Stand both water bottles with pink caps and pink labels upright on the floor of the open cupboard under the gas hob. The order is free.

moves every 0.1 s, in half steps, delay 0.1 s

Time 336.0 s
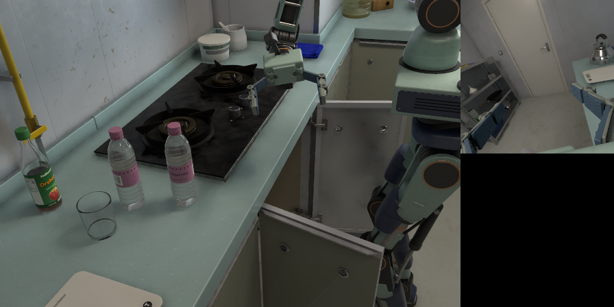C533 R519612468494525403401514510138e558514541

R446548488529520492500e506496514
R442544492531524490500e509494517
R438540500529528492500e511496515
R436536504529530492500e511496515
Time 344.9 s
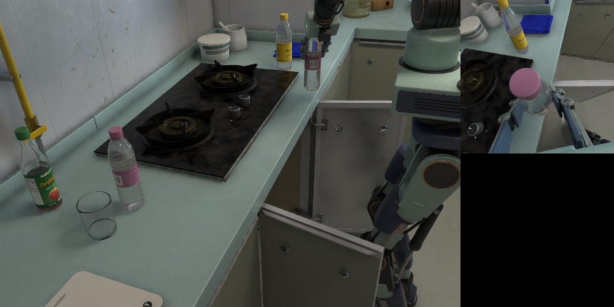C533 R564633614499581559600500502054e615505579

R567522510500536500500
R570522504499536499500
R567520502499536499500
R559518498500532500500
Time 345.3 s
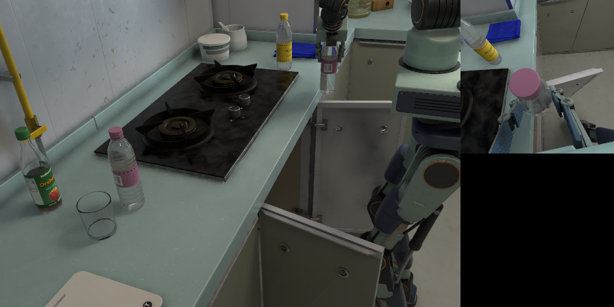C533 R580639615517581556596500471054e616509583

R551516495500524500500
R541512494500518500500e512512514
R528506496500512500500e510508510
R514502497500508500500e503502503
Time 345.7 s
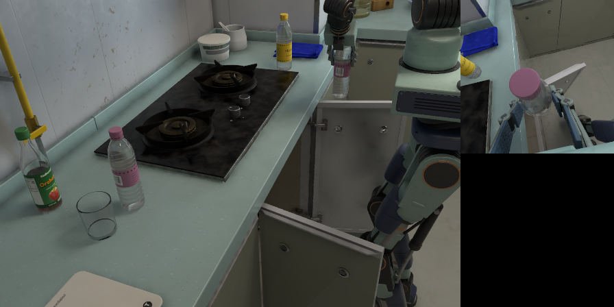C533 R588642615523581553592500460054e618511586

hold
hold
hold
R499502499
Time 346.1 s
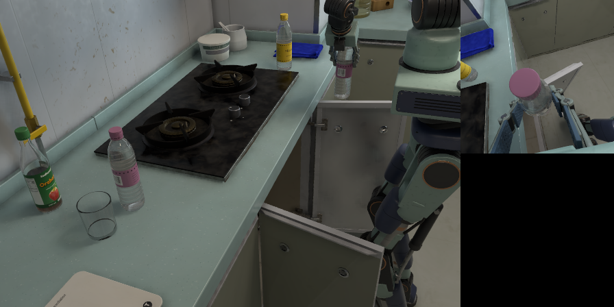C533 R589642614524581553591500459054e618511586

R499508499e501506496
R500516500e501514493
R501522499e501520493
R501528499e501528496
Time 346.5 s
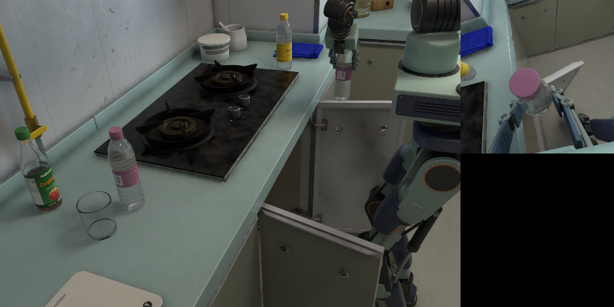C533 R589646614524581553591500459054e617515586

R499536499e503536497
R499544499e501544499
R500548500e499546504
R500552500e498550509
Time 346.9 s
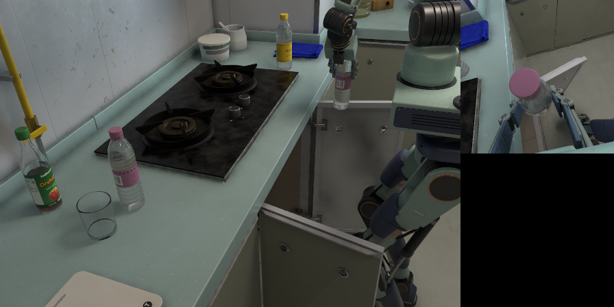C533 R589658614524581553591500459054e617525587

R499544499e499544501
R500540497e501538496
R500540497e503538494
R500544500e501542499
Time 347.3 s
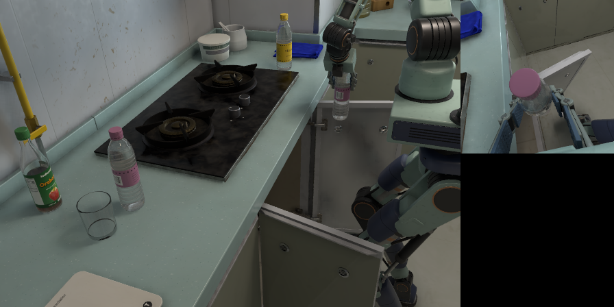C533 R588668614524581553591500459054e617535588

R500542500e501542499
R500540500e501540499
R501538499e501536496
R500540497e503538497
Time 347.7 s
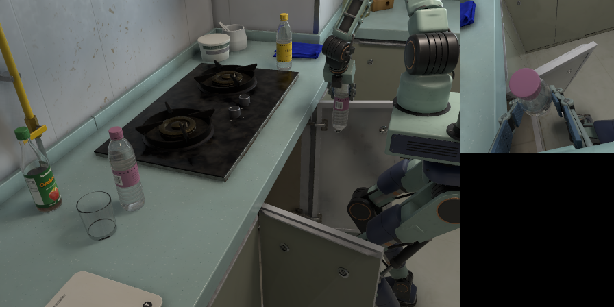C533 R589677614524581553591500459054e617545588

R499536499e503536494
R500540500e501540496
R500542500e501542499
R500544500e500542500
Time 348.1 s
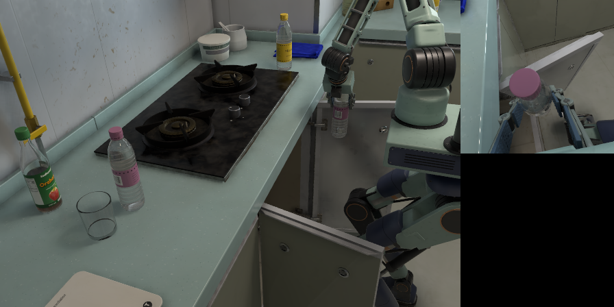C533 R589686614524581553591500459054e617555588

R499542499e500540500
R499538499e501536496
R500538497e503538494
R501542499e503542497
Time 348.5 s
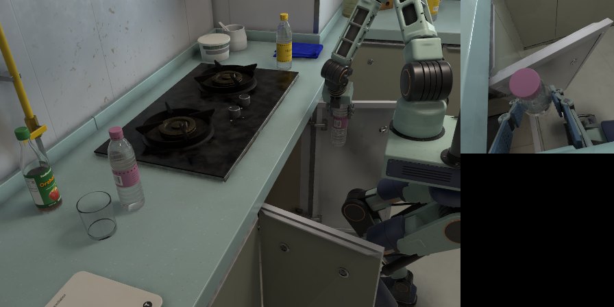C533 R588697614524581553591500459054e617564587

R500542500e501540499
R500542500e501540499
R499538499e501538496
R500540500e503540497
